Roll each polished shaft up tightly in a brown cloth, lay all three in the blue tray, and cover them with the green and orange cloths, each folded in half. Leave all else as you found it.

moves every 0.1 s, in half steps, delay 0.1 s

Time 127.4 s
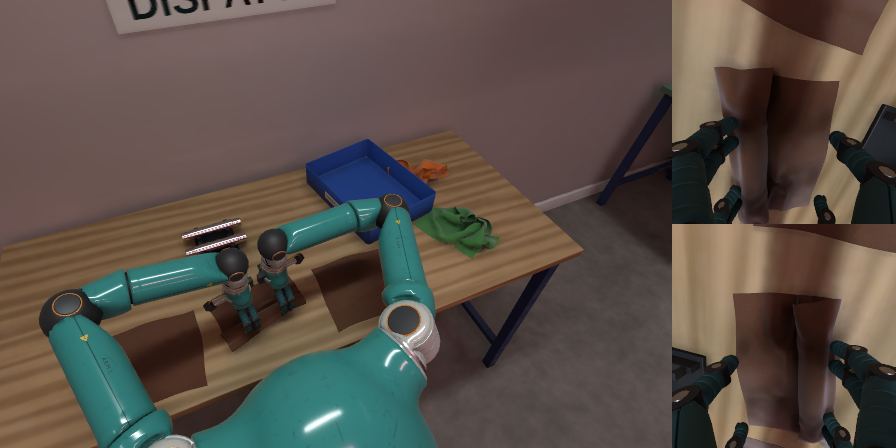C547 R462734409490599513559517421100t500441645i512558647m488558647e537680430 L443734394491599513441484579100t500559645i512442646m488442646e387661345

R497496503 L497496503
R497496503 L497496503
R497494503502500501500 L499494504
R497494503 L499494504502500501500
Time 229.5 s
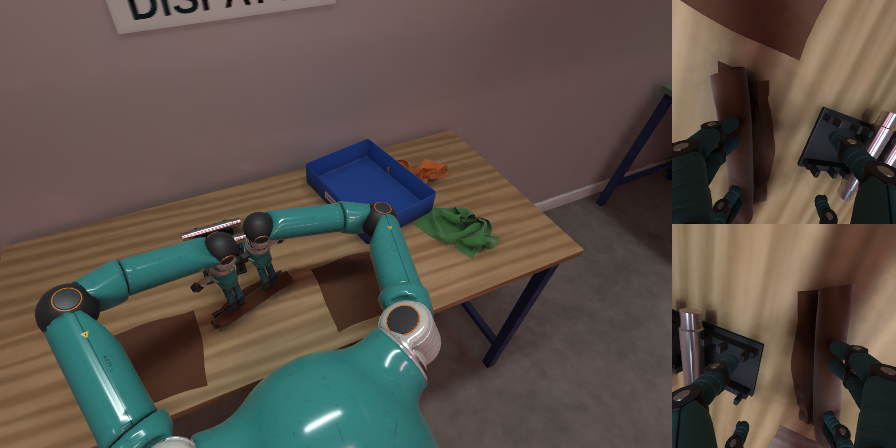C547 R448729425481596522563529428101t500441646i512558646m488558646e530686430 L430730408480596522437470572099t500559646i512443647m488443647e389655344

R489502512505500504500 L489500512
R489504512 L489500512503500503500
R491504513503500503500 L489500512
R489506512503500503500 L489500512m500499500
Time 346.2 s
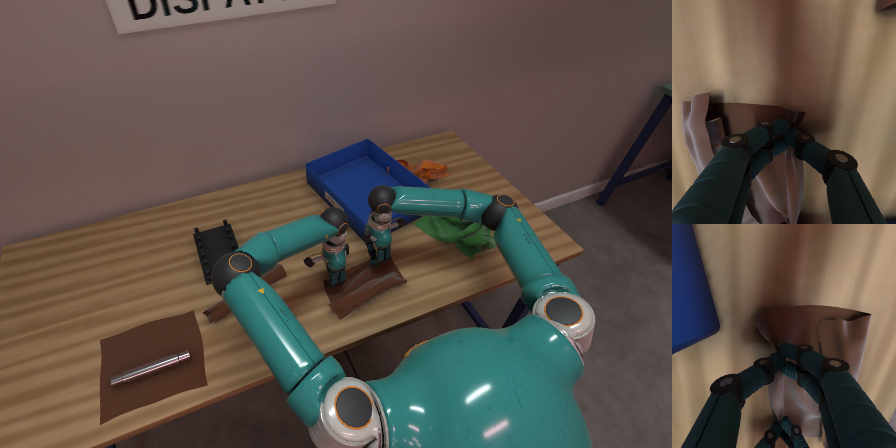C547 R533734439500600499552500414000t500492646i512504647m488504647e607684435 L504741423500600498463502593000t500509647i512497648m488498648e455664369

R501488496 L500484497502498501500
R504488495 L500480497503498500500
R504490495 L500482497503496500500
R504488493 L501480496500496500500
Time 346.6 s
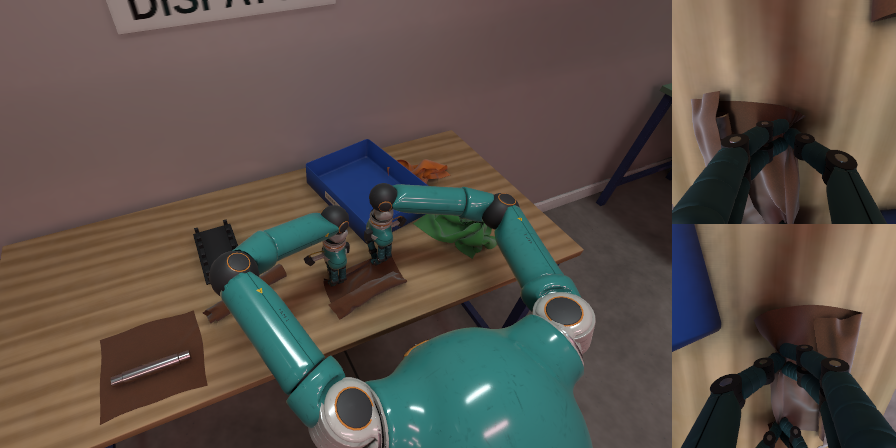C547 R533732438500600500552500414000t500492646i512504647m488504647e608682435 L504737422500600500461500592000t500509647i512497648m488498648e455661368

R505486491 L501480496500496500500
R506486490 L501478493500494500500
R505488488 L504478490500494500500
R506488487 L505478486500494500500
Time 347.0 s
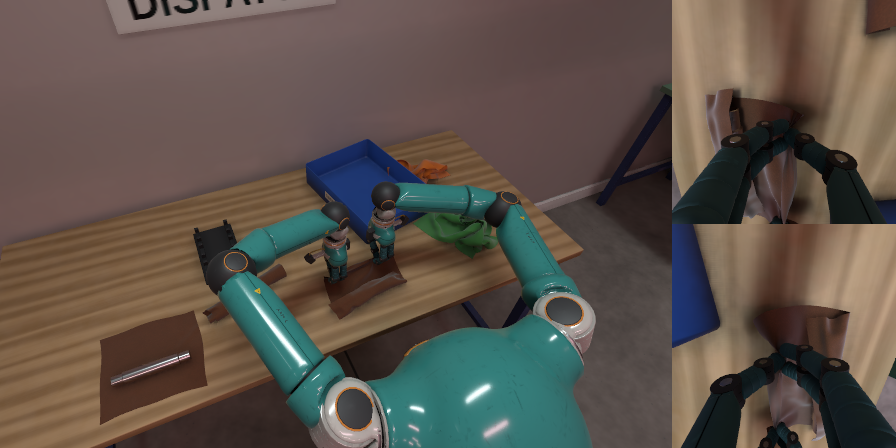C547 R535729436500600500552500414000t500492646i512504647m488504647e609681435 L504732421500600500458500591000t500509647i512497648m488498648e454659366

R506488487 L506478484500494500500
R508490485 L507480483500494500500
R508492485 L506484481500494500500
R508494485 L506488481499494502500
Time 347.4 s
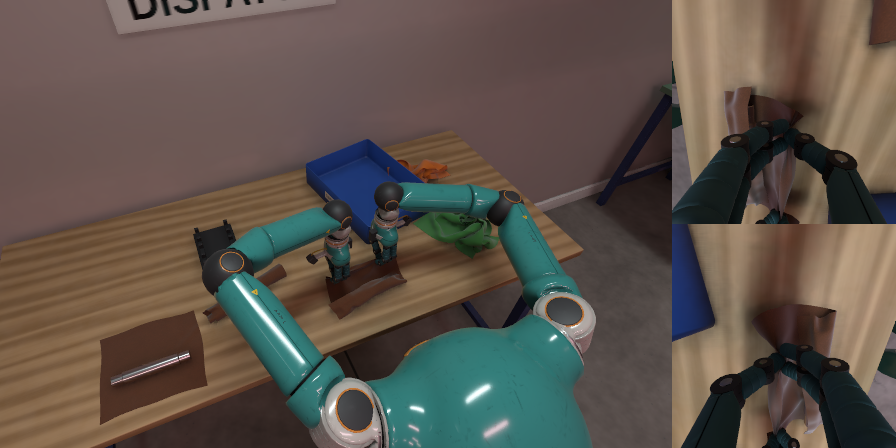C547 R536726433500600500552500415000t500492646i512504647m488504647e610680435 L505728417500600501454500589000t500509647i512497648m488498648e453656364

R508494485 L509488481499494502500
R508496485 L509490481
R508496485 L509492481500496500500
R506498487 L506494481
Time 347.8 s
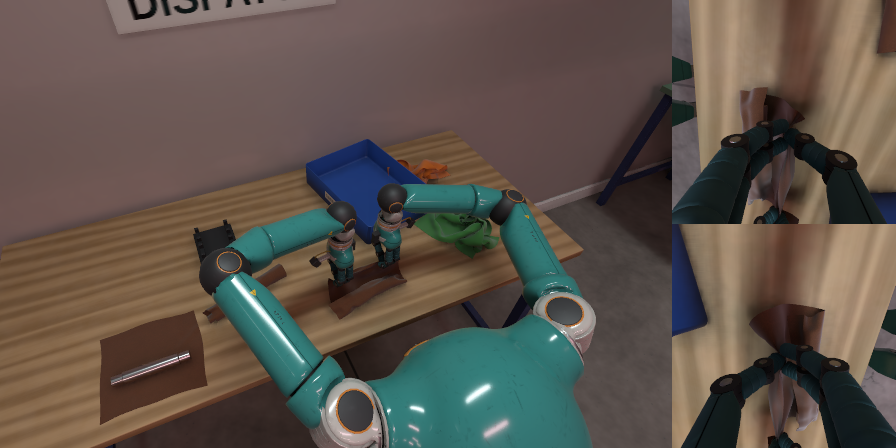C547 R538725430500600500552500415000t500492646i512504647m488504647e611680435 L507726413499600500451499587000t500509647i512497648m488498648e453654363

R506498487 L506496481498498499500
R508498488 L507498483498498499500
R506498490 L509498484500496500500
R505500491 L506498487
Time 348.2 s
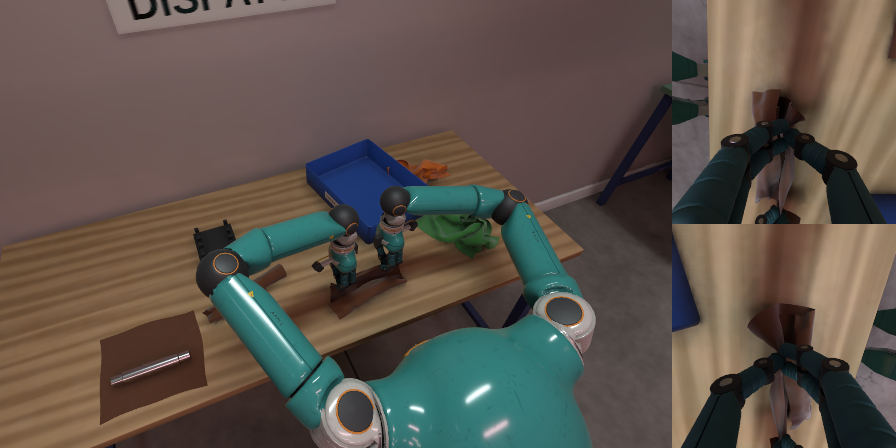C547 R539725427500600500552500414000t500492646i512504647m488504647e612680435 L509725409500600500449500586000t500509647i512497648m488498648e452653362

R505500491 L505498488
hold
hold
hold
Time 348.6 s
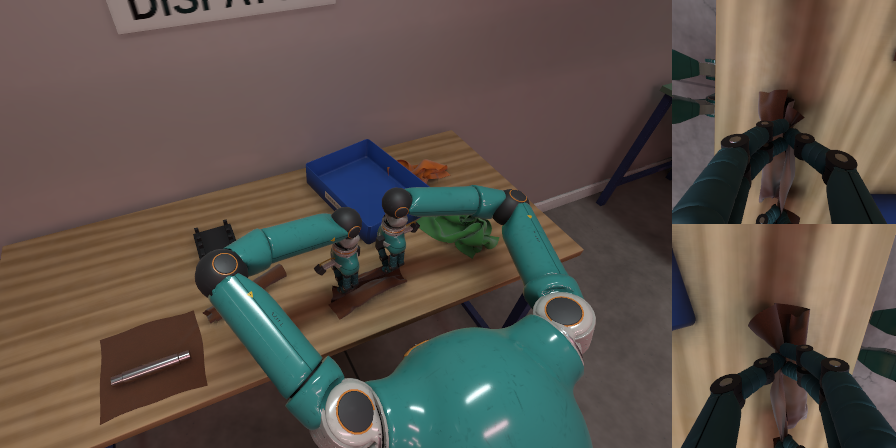C547 R539725426500600500552500415000t500492646i512504647m488504647e613680435 L510725408500600500449500586000t500509647i512497648m488498648e452653362

hold
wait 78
R503500497503500500500 L501502496
R504502493504500501500 L504502493502500501500
R506502490503500503500 L506502490503500503500
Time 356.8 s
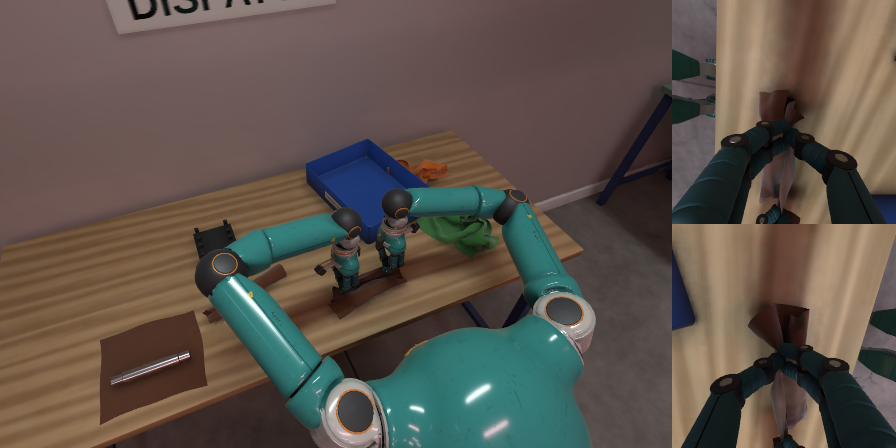C547 R540725426500600501552501415000t500492646i512504647m488504647e613679435 L510725407500600500448500586000t500509647i512497648m488498648e452653362

R508502491503500503500 L506502490506500502500
R508502488505500504500 L506502487506498502500
R508504488506500502500 L506504487505498504500
R509504487506500502500 L508504485505500504500
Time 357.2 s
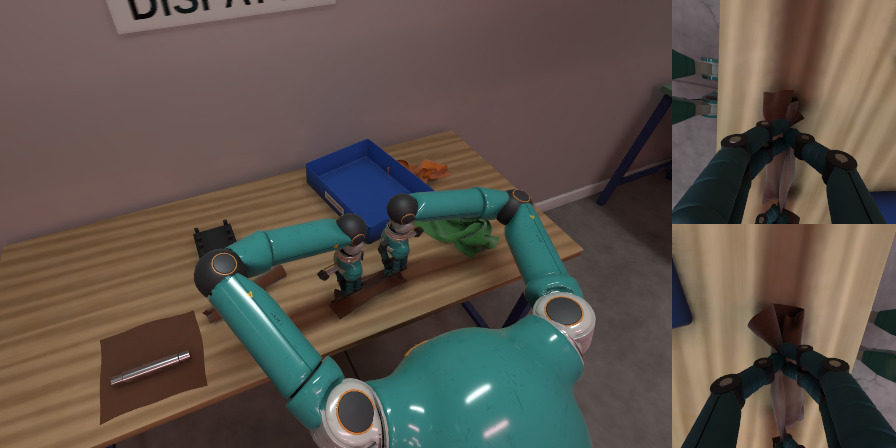C547 R541725423497600504552505415000t500492646i512504647m488504647e615680435 L511725405498600504448495585000t500509647i512497648m488498648e452652361

R509506487505500504500 L508506488507500504500
R508506488506500505500 L506506487507500504500e503490497
R506506490507500504500 L506506487506500505500e506488500
R506506490507500504500 L505506488506500505500
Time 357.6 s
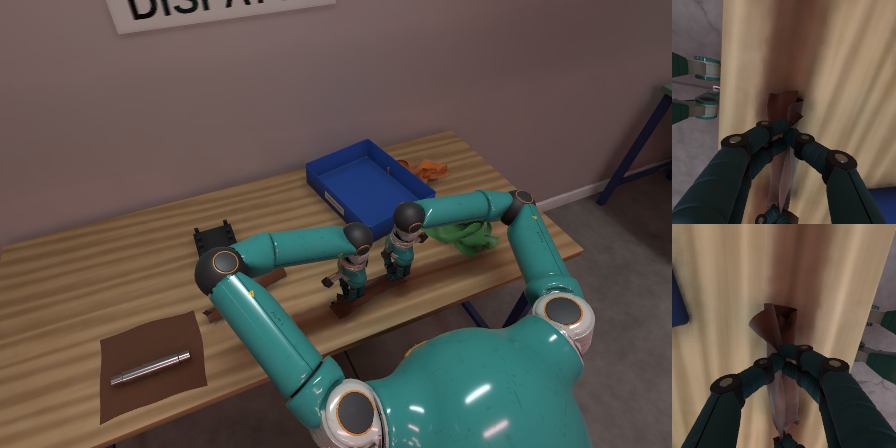C547 R543727420494599509552511415000t500492646i512504647m488504647e617681435 L513727402494599509448489585000t500509647i512497648m488498648e453650361

R506506490507500504500 L506508490507500504500
R508508491506500502500 L505508491507500504500
R507508492505500504500 L505508491507500504500
R505510491506500505500 L504510490506500505500
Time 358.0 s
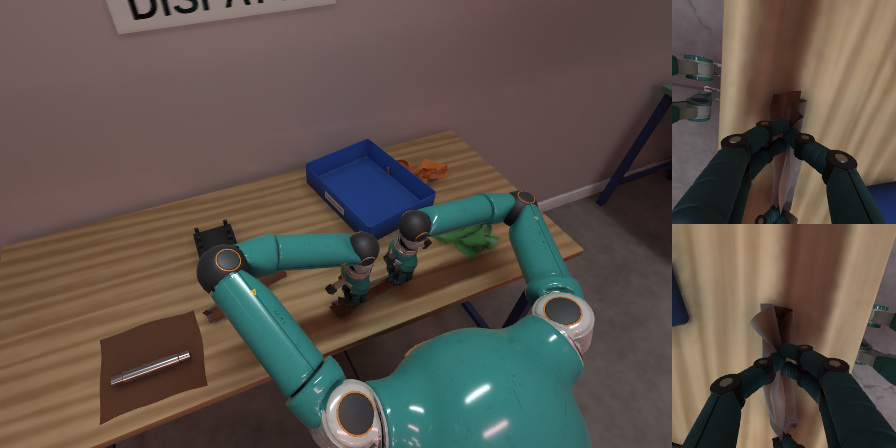C547 R544728419492599514551516416000t500492646i512504647m488504647e618681435 L514728400492599514449483584000t500509647i512497648m488498648e453649361

R505510491507500504500 L504510490505500504500
R505510494506500502500 L504510493506500502500
R505510494505500504500 L502512494506500502500
R505512494503500503500 L502514494503500503500
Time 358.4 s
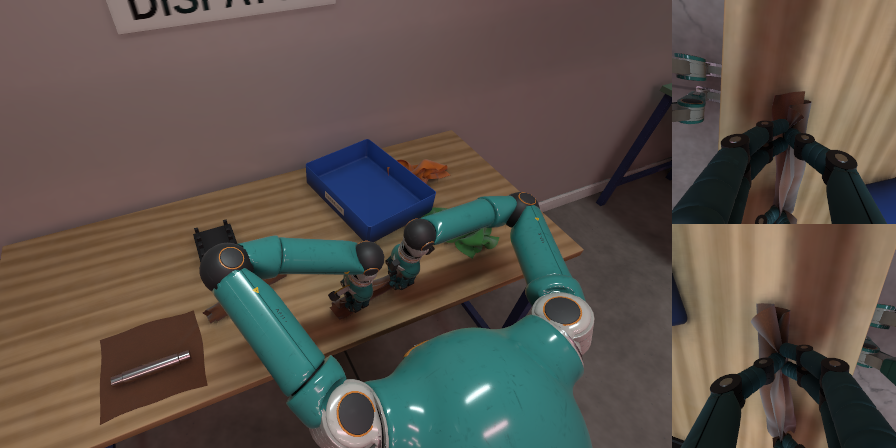C547 R545730417489598518551521417000t500492646i512504647m488504647e620682435 L515731398489598519449478584000t500509647i512497648m488498648e454649362

R504512495503500500500 L502512494
R503512497503500500500 L502512494502500501500
R503512497502500501500 L501512496503500503500
R504510495502500501500 L501512496
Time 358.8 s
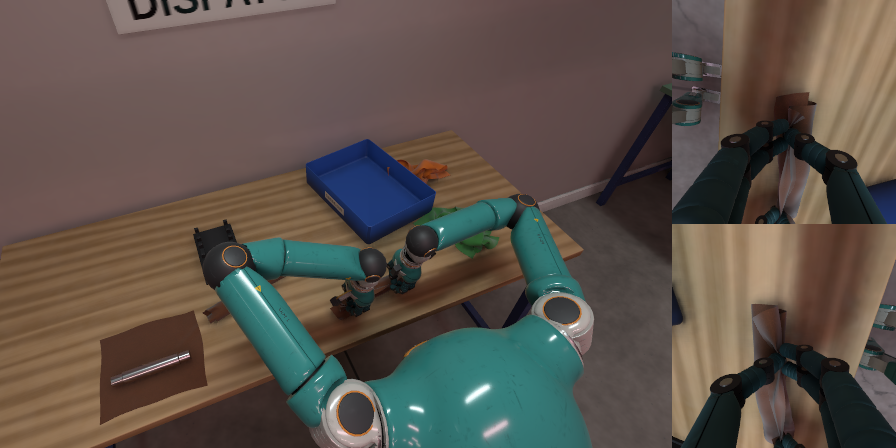C547 R545733416488597520551524417000t500492646i512504647m488504647e620684435 L516734397488597521450476583000t500509647i512497648m488498648e456650364

R503508497 L500508497
L498504499
L498502499
hold
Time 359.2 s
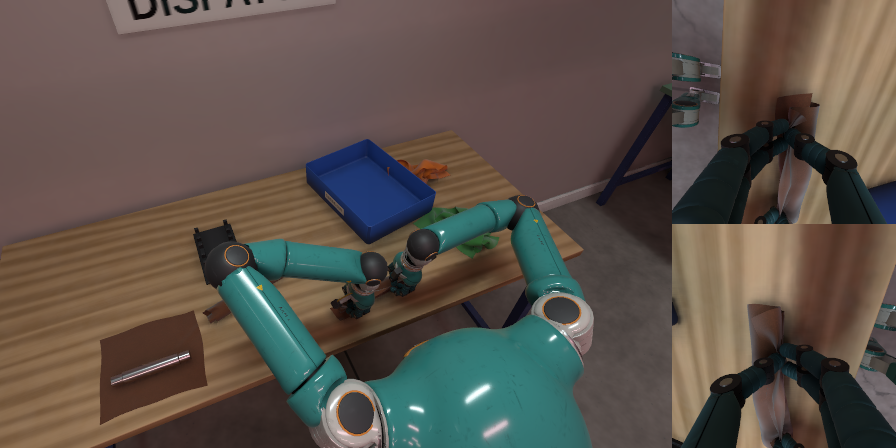C547 R546734416487597521550525417000t500492646i512504647m488504647e620685435 L516735397487597521450475583000t500509647i512497648m488498648e456651365

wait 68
R501500498 L500500497
R503500497 L501500496
R505500494 L502500494
R507500492498500499500 L504500493498500499500
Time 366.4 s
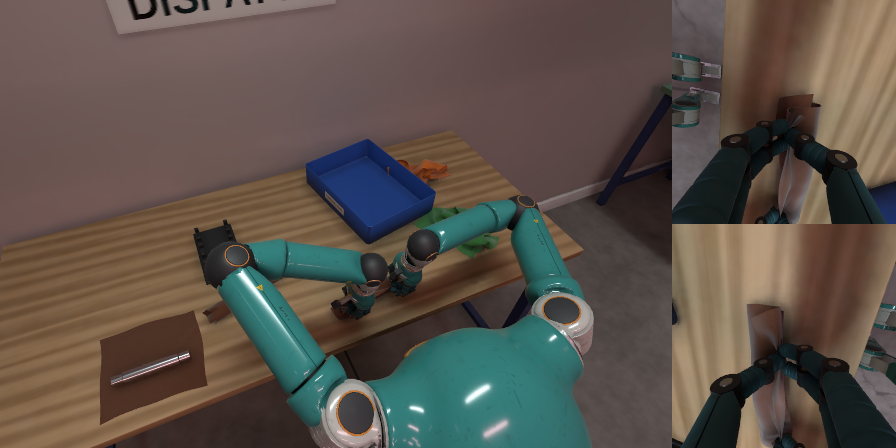C547 R546734415487597521550525417000t500492646i512504647m488504647e620685435 L516735397487597521450475583000t500509647i512497648m488498648e456651365

R508500491e503492500 L505500491
R506500490498500499500 L505502488
R505500491498500499500 L505502488497500500500
R507502492 L505500491496500499500
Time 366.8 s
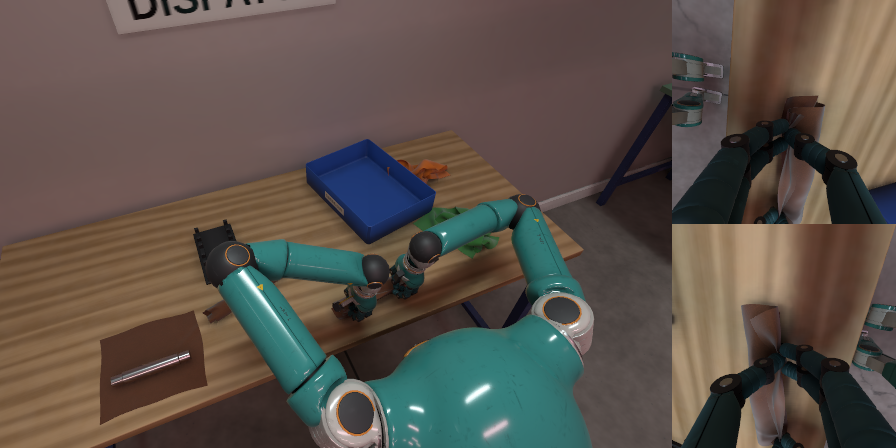C547 R547734413488597520551523417000t500492646i512504647m488504647e621684435 L517735394488597520450476583000t500509647i512497648m488498648e456651365

R505502494498500499500 L502500494
R504500495 L501500496
hold
hold
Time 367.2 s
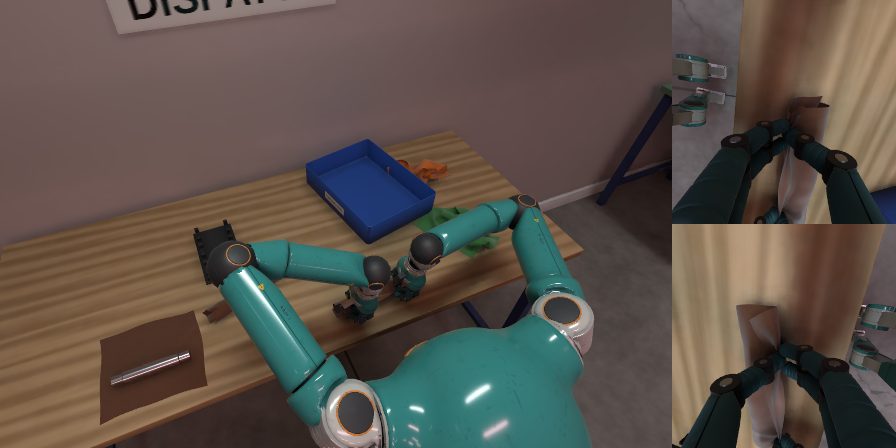C547 R548735412488597519551522417000t500492646i512504647m488504647e621684435 L518735393489598519450478584000t500509647i512497648m488498648e456651365

hold
hold
hold
hold
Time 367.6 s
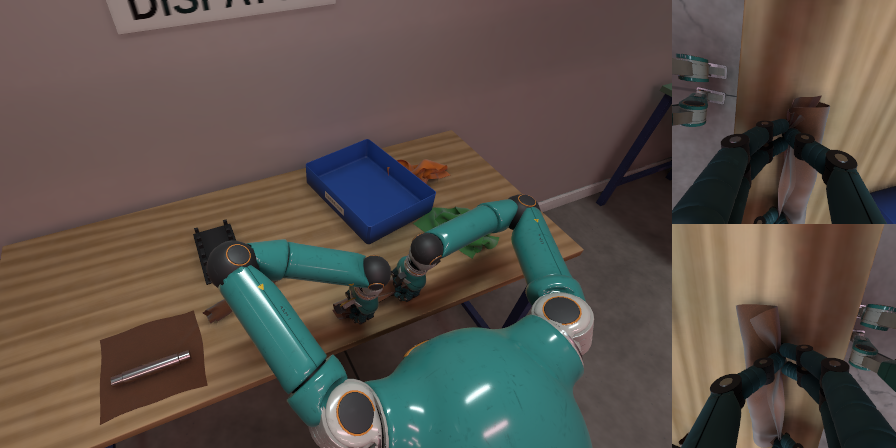C547 R548735412488597519551522417000t500492646i512504647m488504647e621684435 L518735393489598519450478584000t500509647i512497648m488498648e456651365

hold
hold
hold
hold
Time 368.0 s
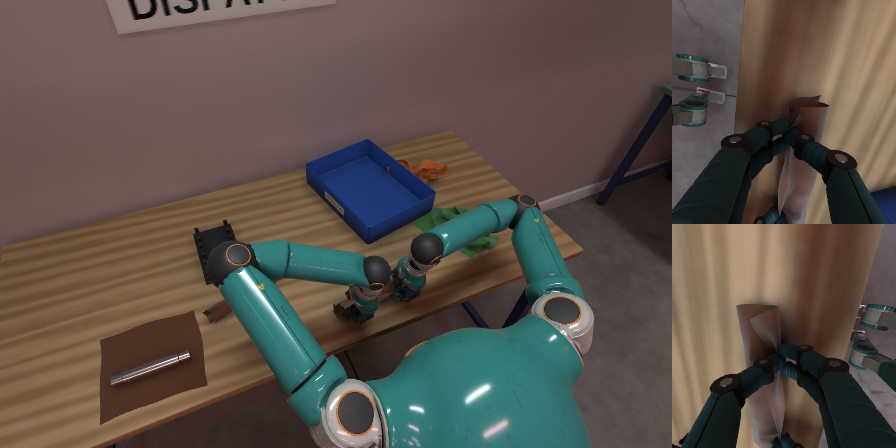C547 R548735412488597519551522417000t500492646i512504647m488504647e621684435 L518735393489598519450478584000t500509647i512497648m488498648e456651365

hold
hold
hold
hold
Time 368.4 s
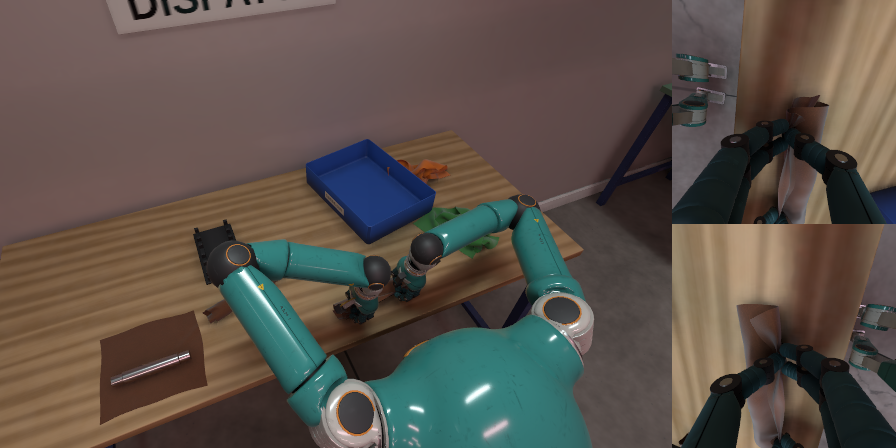C547 R548735412488597519551522417000t500492646i512504647m488504647e621684435 L518735393489598519450478584000t500509647i512497648m488498648e456651365

hold
R503500497496500499500 L501502496498498499500
R504502495t500506497i500497498m500497498 L502502494497498497500t500493496i500504497m500504497
R504502495497502497500t500494499i500508499m500508499 L504502493494500498500t500504498i500492499m500491499
